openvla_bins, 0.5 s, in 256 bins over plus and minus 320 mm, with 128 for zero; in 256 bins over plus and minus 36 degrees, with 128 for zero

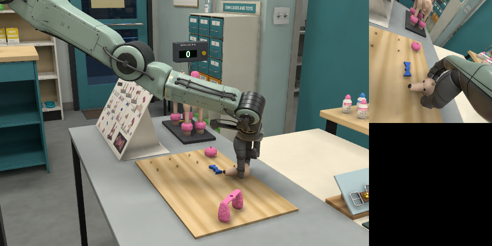R 182 139 1186, -1 95 31, 23 -30 92, 62, tips 20 15 149, 31 96 151, 8 97 150, -13 49 79. Camera 1327, 0 -95 -32

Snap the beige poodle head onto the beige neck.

128 128 128 128 128 128 116 128 130 128 128 126 128 128 126 128 128 128 128
